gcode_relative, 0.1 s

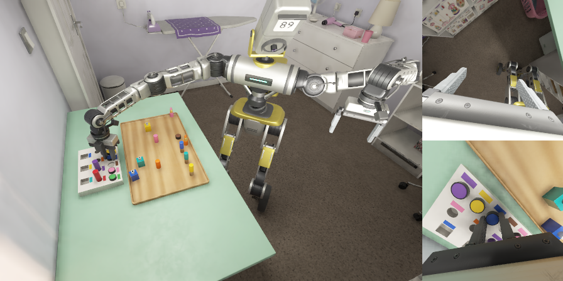R 536 -519 43, 1 0 -100, -24 97 -1, 27. L 280 374 296, 0 0 -100, 0 -100 0, 110. Base. Camera 1014 147 781, -69 -27 -67, -38 92 3

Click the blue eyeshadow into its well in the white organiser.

T1 G91 G1 X-0.1 Y-0.1 Z5.9 A0.0 B0.0 C0.0 S0.0
